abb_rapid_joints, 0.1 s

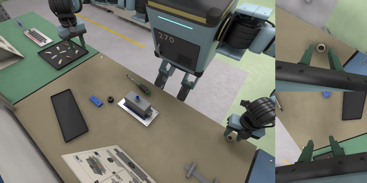R joints 119 63 -83 109 97 -102 -34, 453 -333 1072, 1 0 -100, 99 -16 1, 44. L joints 119 100 -118 133 75 -76 -130, 280 438 880, 0 0 -100, -25 97 0, 41. Torso joints 450. Base. Camera 731 288 1504, -47 -41 -78, -65 76 -1
T_ROB_R: MoveAbsJ [118.9,62.6,-83.2,109.1,97.5,-101.5,-33.6], vmax, fine, tool0;
T_ROB_R: g_MoveTo 43.7;
T_ROB_L: MoveAbsJ [118.9,99.6,-117.7,132.6,75.1,-76.3,-130.3], vmax, fine, tool0;
T_ROB_L: g_MoveTo 40.5;
Set_torso [450.4];
Set_base [0.0,0.0,0.0];

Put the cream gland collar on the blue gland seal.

T_ROB_L: MoveAbsJ [117.6,98.7,-118.8,131.7,73.9,-74.2,-129.9], vmax, fine, tool0;
Set_base [0.2,0.0,0.0];
